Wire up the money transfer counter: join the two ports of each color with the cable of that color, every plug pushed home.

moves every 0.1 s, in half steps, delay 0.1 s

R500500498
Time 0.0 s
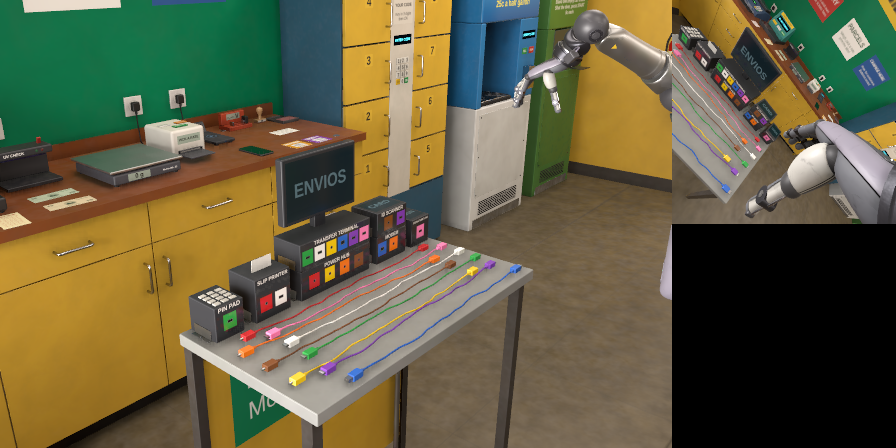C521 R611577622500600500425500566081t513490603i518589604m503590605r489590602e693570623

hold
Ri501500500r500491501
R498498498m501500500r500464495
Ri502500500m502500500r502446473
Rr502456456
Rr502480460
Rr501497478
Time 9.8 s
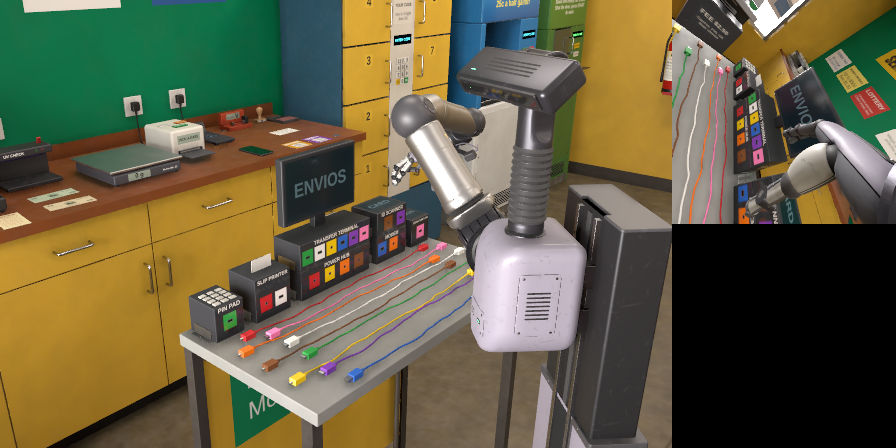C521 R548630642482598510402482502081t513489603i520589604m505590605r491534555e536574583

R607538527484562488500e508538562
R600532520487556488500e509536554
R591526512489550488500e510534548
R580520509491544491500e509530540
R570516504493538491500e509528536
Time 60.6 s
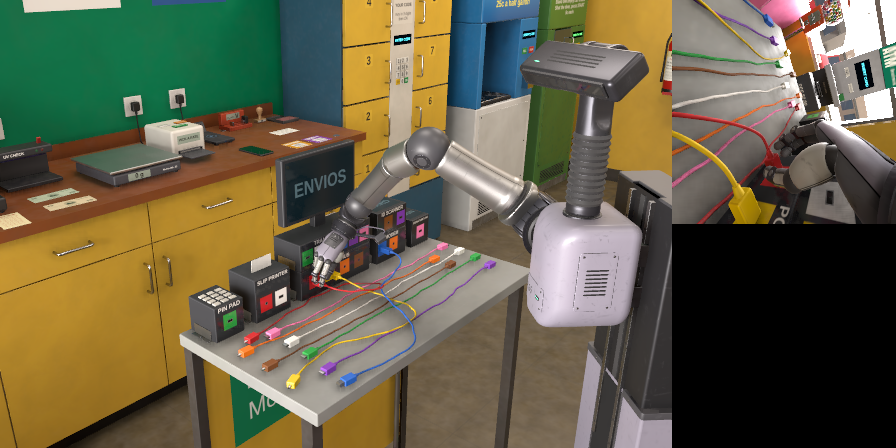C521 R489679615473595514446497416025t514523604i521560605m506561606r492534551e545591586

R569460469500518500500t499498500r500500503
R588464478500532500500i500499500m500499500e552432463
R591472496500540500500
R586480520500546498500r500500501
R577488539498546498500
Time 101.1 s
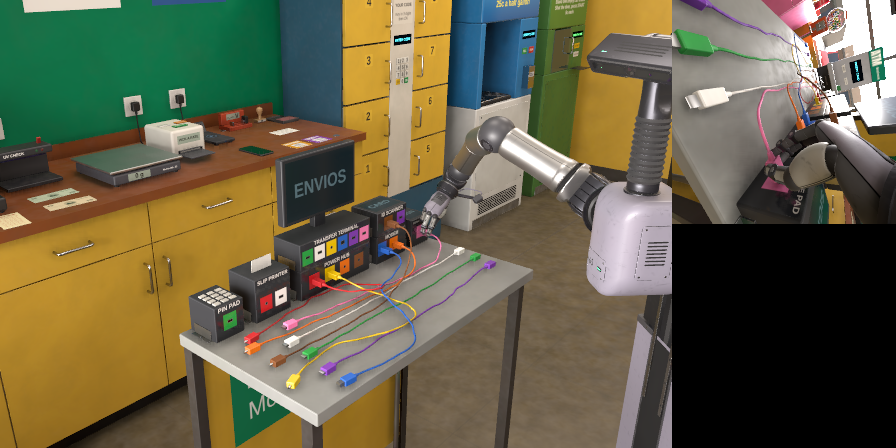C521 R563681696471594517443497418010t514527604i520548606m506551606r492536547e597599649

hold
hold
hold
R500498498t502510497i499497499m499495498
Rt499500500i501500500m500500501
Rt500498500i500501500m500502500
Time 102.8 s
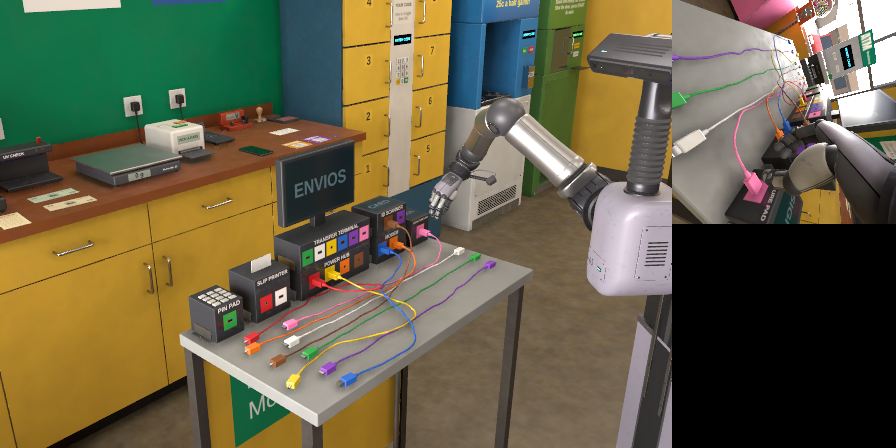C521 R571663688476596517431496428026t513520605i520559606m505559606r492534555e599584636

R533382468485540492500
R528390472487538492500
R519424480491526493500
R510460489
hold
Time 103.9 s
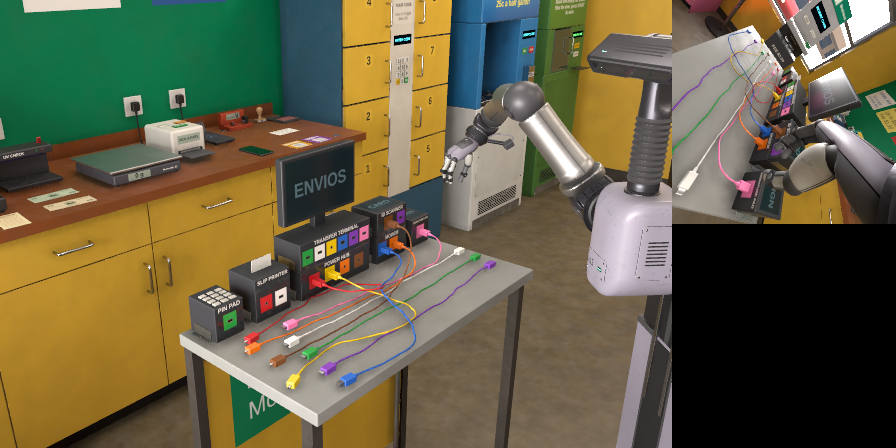C521 R578638681487598512412495452026t513520605i520559606m505559606r492534555e603574620

B506511488
B511520479
B515527470
B519534463
B523540456
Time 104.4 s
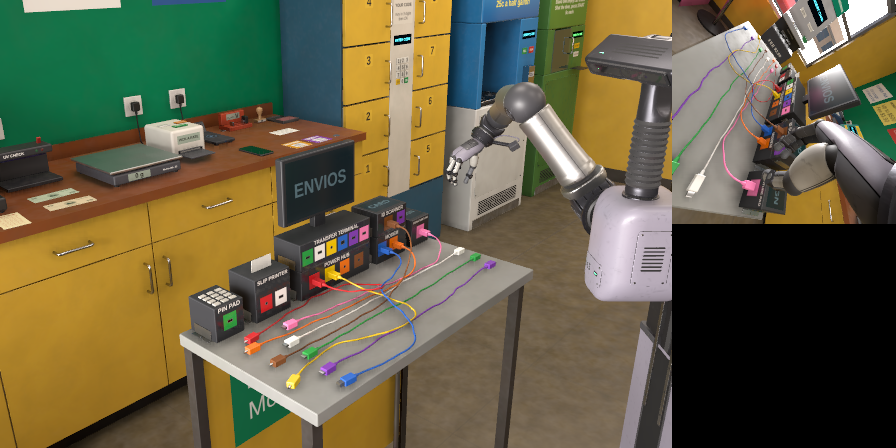C521 R582638677488598513409495460026t513520605i520559606m505559606r492534555e601573613

B527546449
B530551443
B532555439
B534557436
B535559433
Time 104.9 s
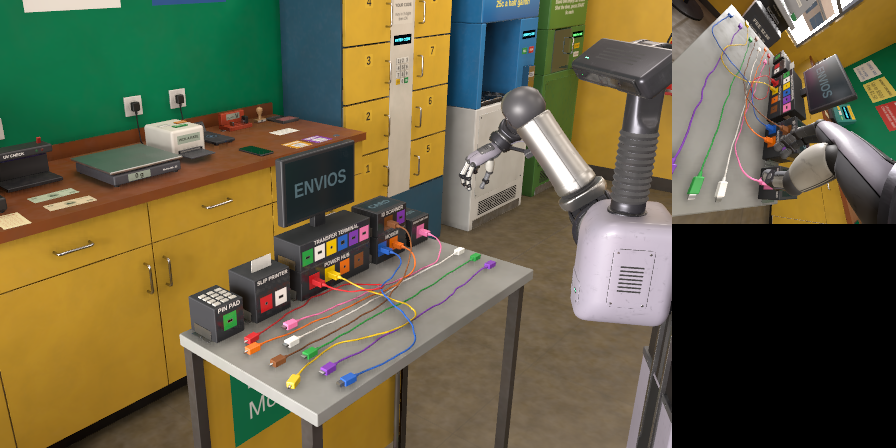C521 R590638666491598515403495478026t513520605i520559606m505559606r492534555e597573602

B536560432
B537561432
B536560433
B534558435
B532554438
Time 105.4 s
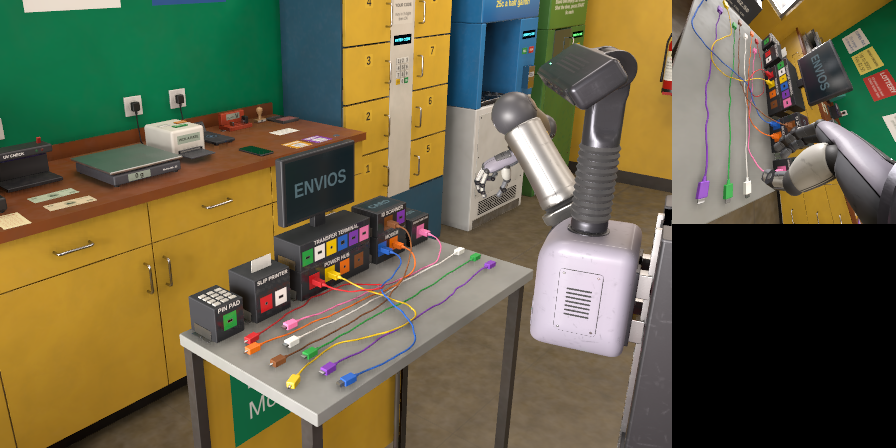C521 R597638650495598517400495503026t513520605i520559606m505559606r492534555e588574586

B530551443
B527546448
B524541455
B520534462
B515527470
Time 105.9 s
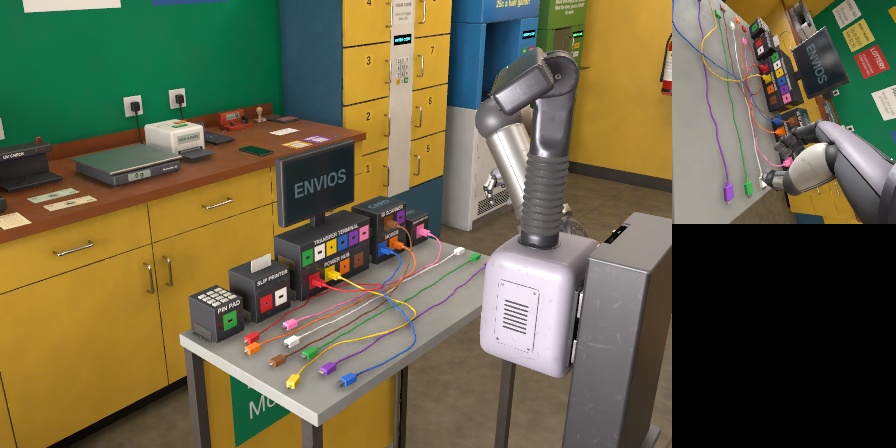C521 R599638636499598518403495523026t513520605i520559606m505559606r492534555e576574574

B511520478
B507513486
hold
hold
hold
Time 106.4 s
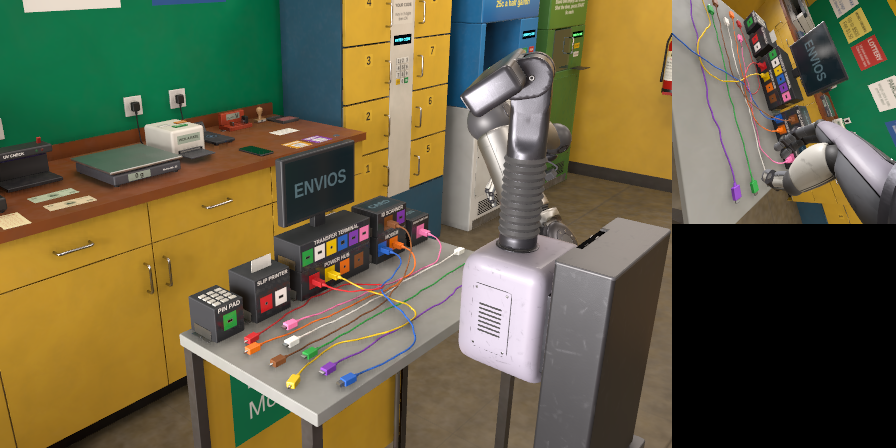C521 R599638633500598518404495528026t513520605i520559606m505559606r492534555e573574572

hold
hold
hold
hold
R494500501501500504500
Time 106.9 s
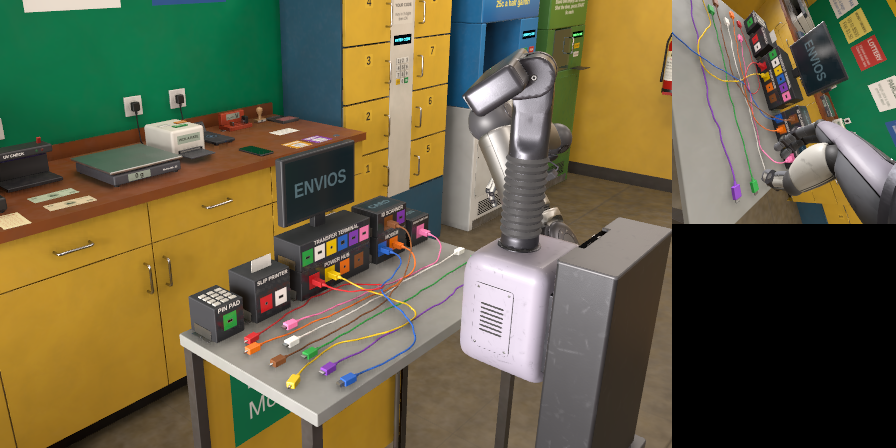C521 R599638633500598518404495528026t513520605i520559606m505559606r492534555e573574572

R483500504503498508500
R469500508506496515500
R456500510511496520500e500502502
R444500514515496526500e497504504
R433496517518496533500e497504504
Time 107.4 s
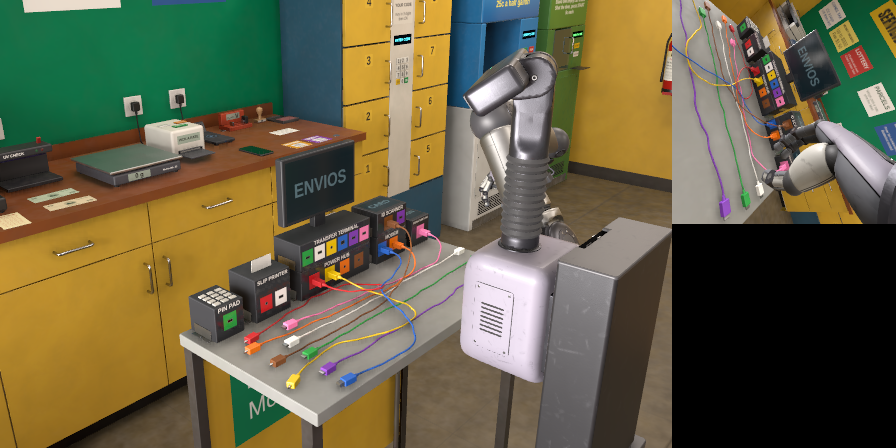C521 R594638635491597521405485526026t513520605i520559606m505559606r492534555e574573572

R421492519521494541500e501502504
R414488521522496545500e503502505
R410482520525498552500e503502505
R406474520529500554500e503502505
R406468520532504559500e503502505
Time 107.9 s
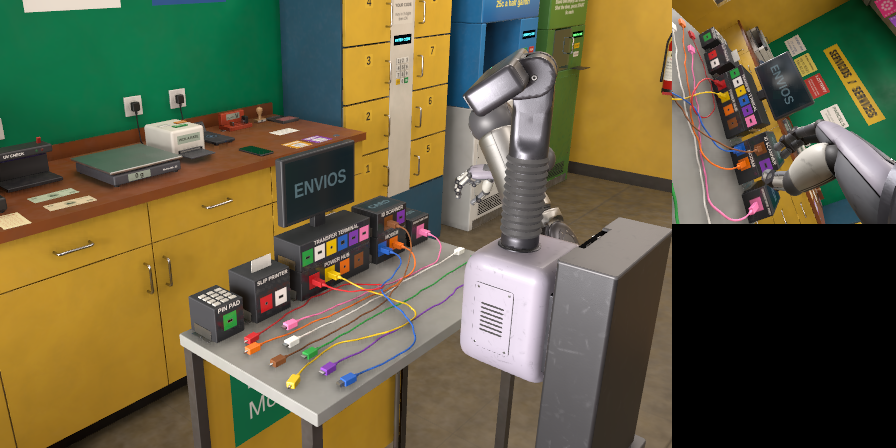C521 R574635640457582537416449517026t513520605i520559606m505559606r492534556e574574573

R411460518534510563500e503502505
R419456517533516565500e503502505
R431452515533522565500e503502505
R444450511533528565500e503502505
R458452508532536565500e501502504
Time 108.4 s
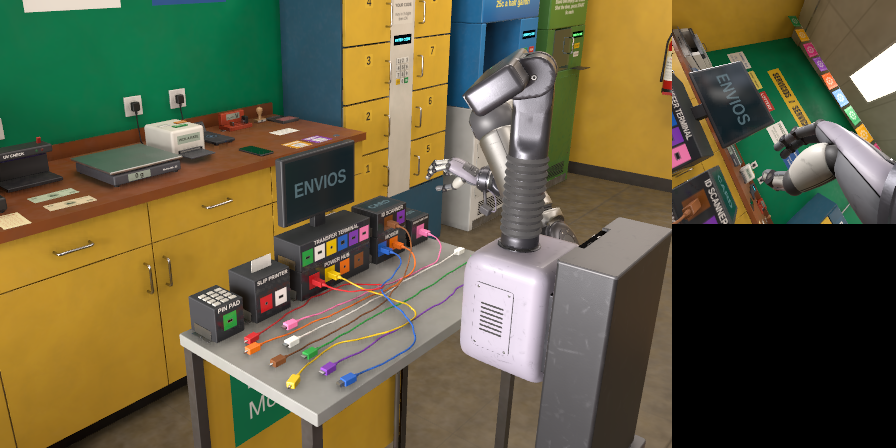C521 R556625645433544560450414507026t513520605i520559606m505559606r492534556e574574573

R473456504530544563500e502502502
R486464500524552558500e502502502
R497476494519558553500e502502502
R504492486512564546500e500502502
R503510480503570537500e497504504
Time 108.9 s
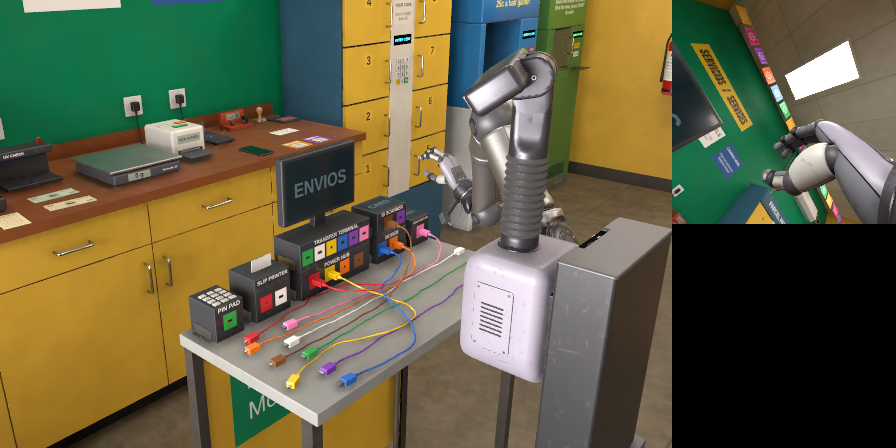C521 R554617646451505587492400501026t513520605i520559606m505559606r492534556e574574574

R491530475491572525500
R470552470476568513500
R442570464459560503500e487508504
R413580454446546493500e487510504
R393584443437530487500e489510505
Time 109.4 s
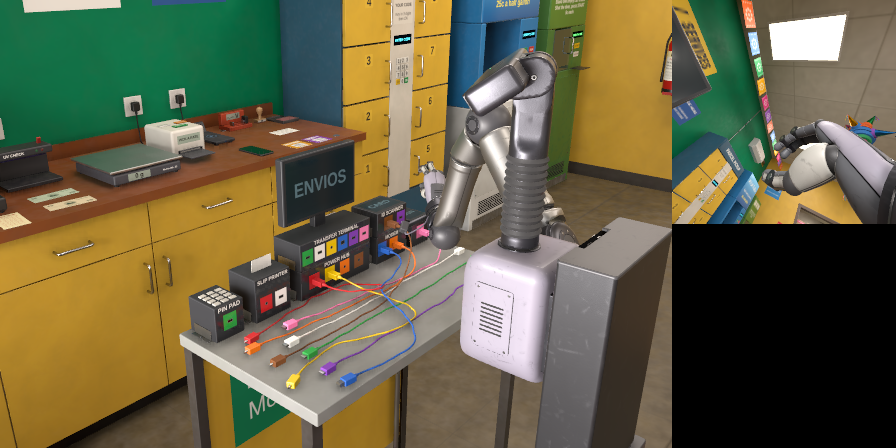C521 R547629640496520598505402520026t513520605i520559606m505559606r492534556e572576574

R379582427432516483500e486508502
R371576410428504478500e486508502
R372568390424492478500e488506500
R376556374425484476500e492504501
R382544361426476478500e494504501
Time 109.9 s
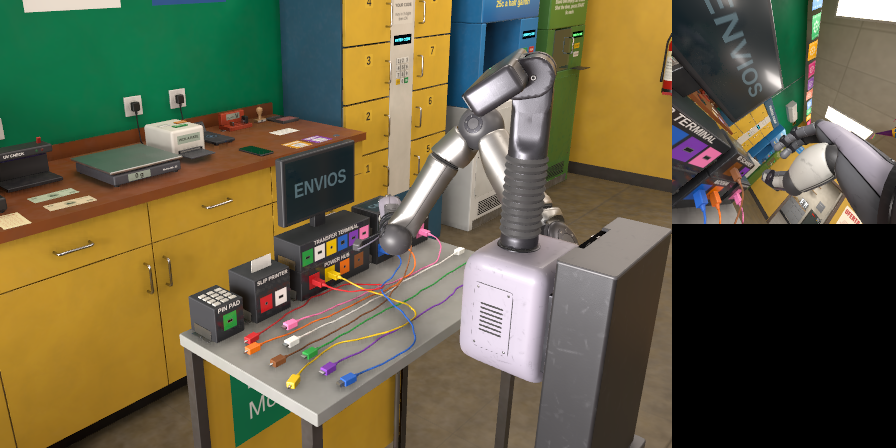C521 R524645624506562579496422562026t513520605i520559606m505559606r492534556e569578575

R391530350430468478500e496504501
R400516345434462481500e496504501
R413504343440458484500e498502502
R424490344443454486500e498502500
R436480348449454489500e500502502
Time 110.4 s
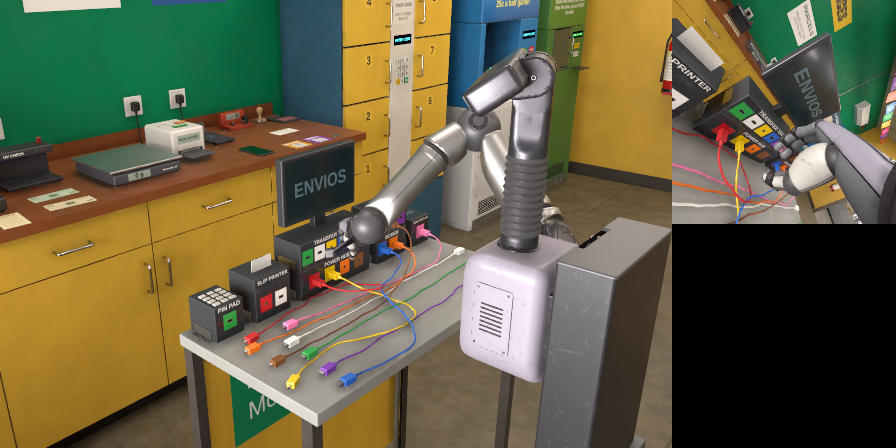C521 R502652591504591541468462587026t513520605i520559606m505559606r492534556e568578575

R447472355455454490500e502502502
R460468367461456493500e499504504
R468464383466460495500
R478464398470464498500
R484466413476468499500
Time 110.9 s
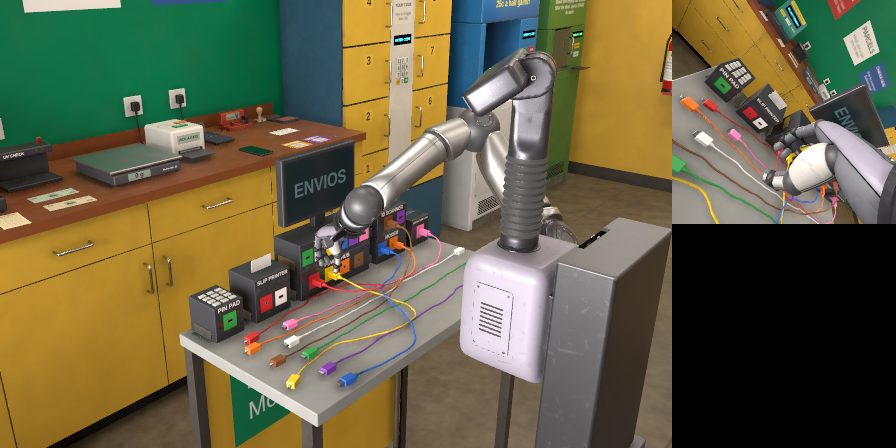C521 R492645559501599511437492577026t513520605i520559606m505559606r492534556e567579575

R489470430480474499500
R493476447486482500500
R495484465490488501500
R497492479
hold
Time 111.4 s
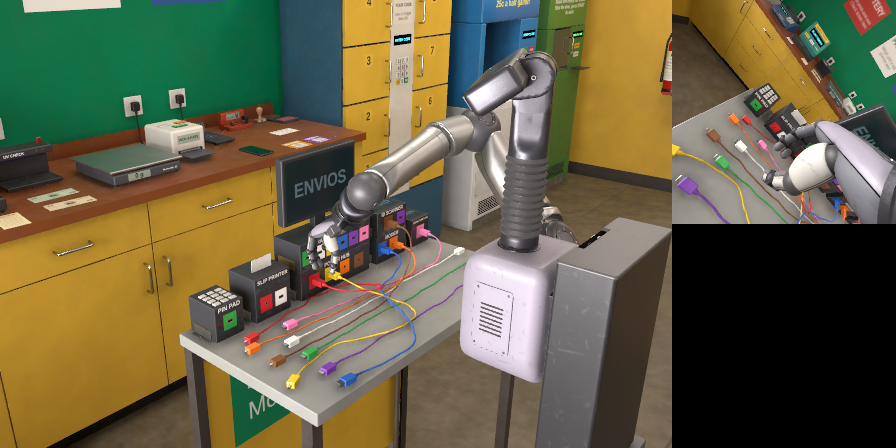C521 R490641549500600500427500569026t513520605i520559606m505559606r492534556e568579575

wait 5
R502500498
hold
hold
hold
R480536501493504507500
R460572501486510516500
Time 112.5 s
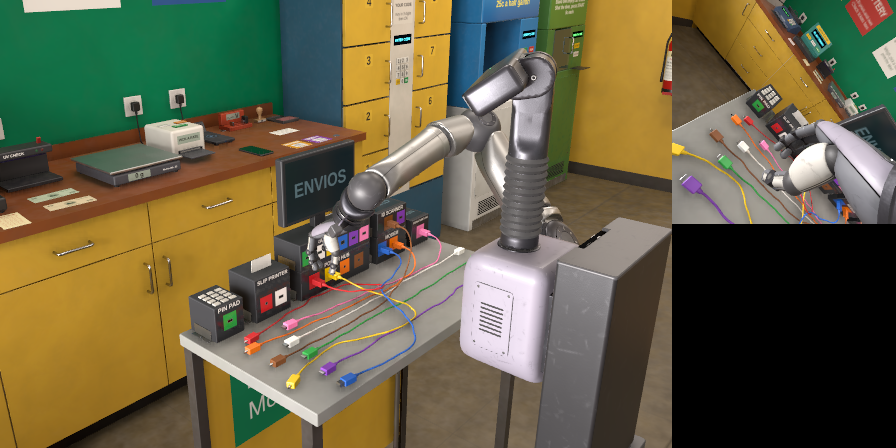C521 R490641548500600500427500568026t513520605i520559606m505559606r492534556e567579575

R443602500481514522500
R439610502479514523500
R439612500479514523500
R441612500479514523500e444574514
R443606500479514523500
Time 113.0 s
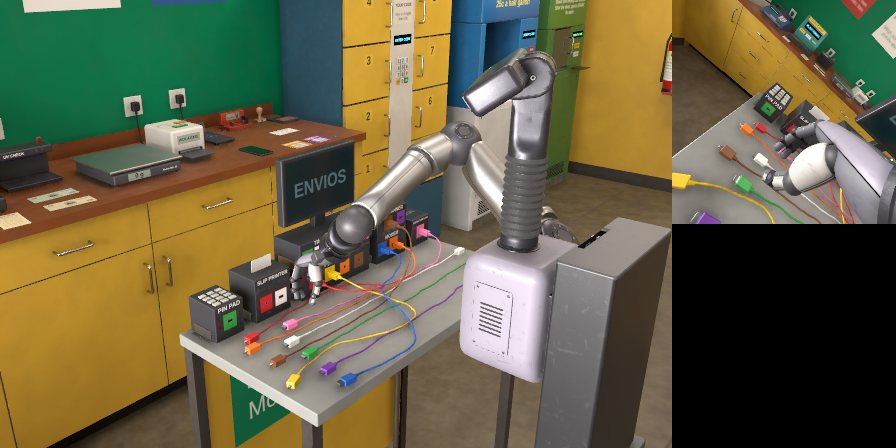C521 R479660548486598488433500574026t513520605i520559606m505559606r492534556e558588577

R450594499481512520500
R466562499488508514500
R484532498
hold
hold
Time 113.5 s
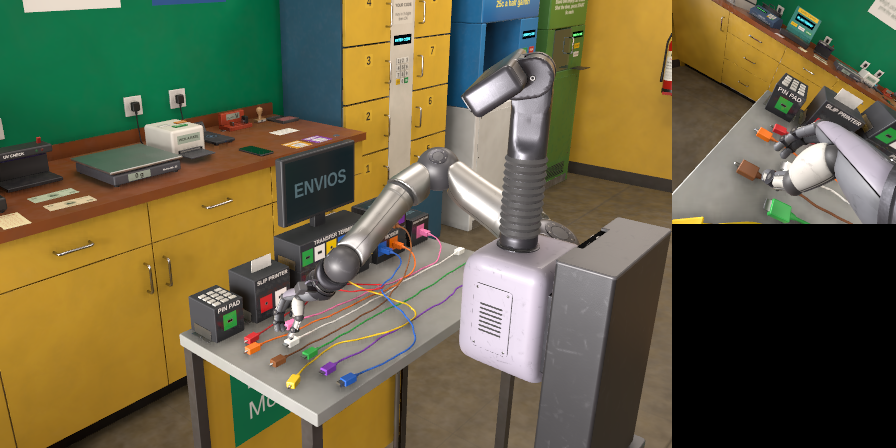C521 R469677548473594478439500579026t513520605i520559606m505559606r492534556e549601579

hold
R497522494500502500500
R493546489
R492562487
R491558489
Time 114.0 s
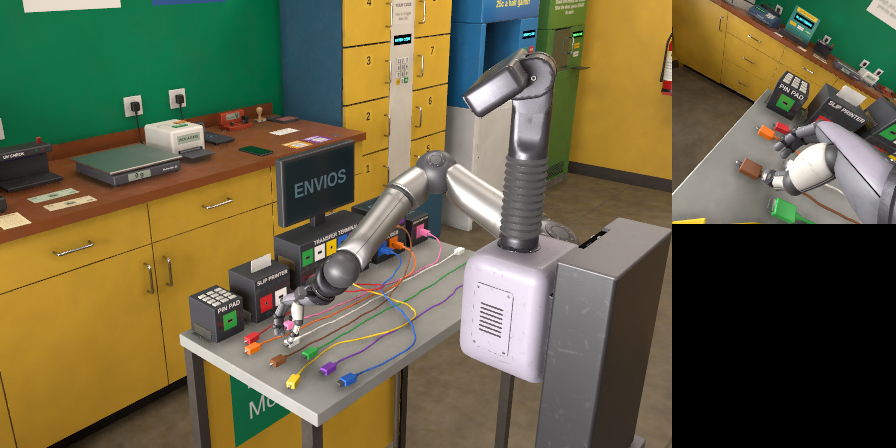C521 R469682547472594479440500580026t513520605i520559606m505559606r492534556e546604578

R495544493
R499530496
R500516498
Rt500505500i500494500m500494500
R500502498
